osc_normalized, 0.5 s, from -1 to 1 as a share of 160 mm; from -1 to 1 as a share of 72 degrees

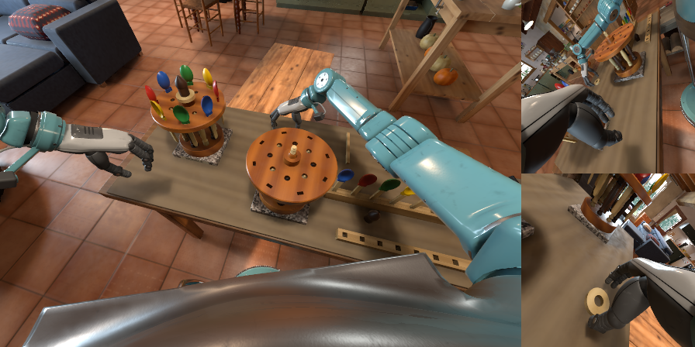R 645 -168 42, 0 0 -100, 47 88 0, 68, tips 15 6 124, 21 88 125, 4 89 125. L 407 249 195, 0 0 -100, -39 92 0, 28, tips 15 -25 125, 22 -68 126, 4 -68 125. Base. Camera 143 -9 549, 52 -7 -85, -13 -99 0

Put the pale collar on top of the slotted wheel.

[-0.002, 0.001, -0.078, 0.000, 0.000, 0.000, -0.24, 0.000, 0.014, 0.000, 0.000, -0.012, 0.000, 0.000, -0.008, 0.000, 0.000, 0.000, 0.000, 0.000, 0.000, 0.000, 0.41, 0.000, 0.000, 0.000, 0.000, 0.000, 0.000, 0.000, 0.000, 0.000, 0.000, 0.000, 0.000]
